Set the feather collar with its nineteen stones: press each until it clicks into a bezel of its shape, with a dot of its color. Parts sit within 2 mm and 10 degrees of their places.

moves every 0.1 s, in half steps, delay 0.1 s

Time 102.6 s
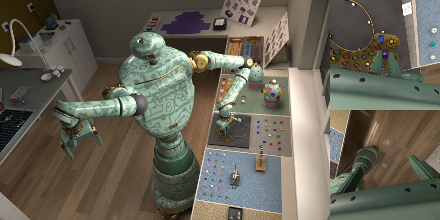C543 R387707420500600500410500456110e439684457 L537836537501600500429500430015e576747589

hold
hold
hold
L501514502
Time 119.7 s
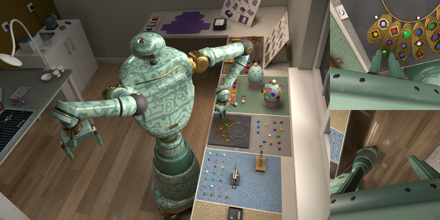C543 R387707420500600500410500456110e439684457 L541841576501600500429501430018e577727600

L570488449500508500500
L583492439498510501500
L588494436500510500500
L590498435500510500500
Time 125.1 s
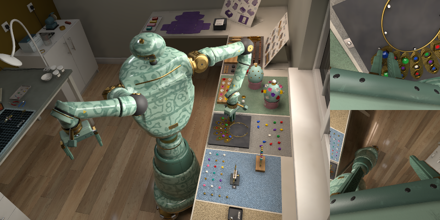C543 R387707420500600500410500456110e439684457 L555844569501600499429500430014e578727599

L500514500
L500514500
hold
L501506502
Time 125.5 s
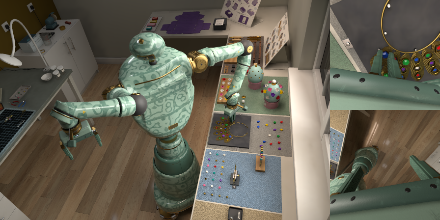C543 R387707420500600500410500456110e439684457 L555845569501600499429500430014e578728599

L500498500
L500496500
hold
hold
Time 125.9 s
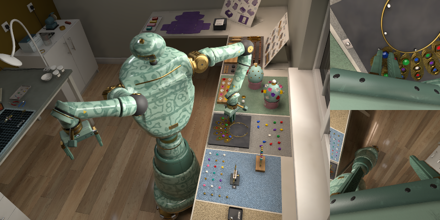C543 R387707420500600500410500456110e439684457 L555845569500600499429500430014e578728599

hold
L500496500500500500510
L500496500500500500504
L498496501
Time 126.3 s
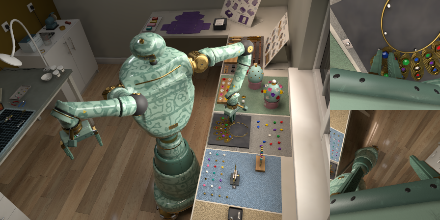C543 R387707420500600500410500456110e439684457 L555845569501600499429500430024e578728599

L498488501
L503476501
L515472494500494500500
L531478486500486500507
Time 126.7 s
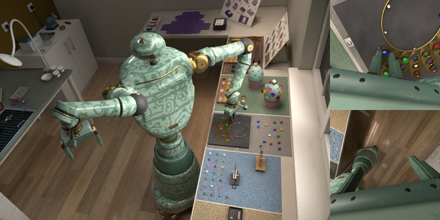C543 R387707420500600500410500456110e439684457 L555842569501600499429500430018e578725599

L559484474500472500500
L586488465500462500500
L605490457500454500500
L611494453500450500500
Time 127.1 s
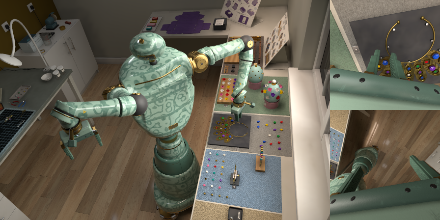C543 R387707420500600500410500456110e439684457 L564838565501600500439500421025e578721599

L612500450500448500500
L612504450500448500500
L611508453500450500500
L610512454500450500500
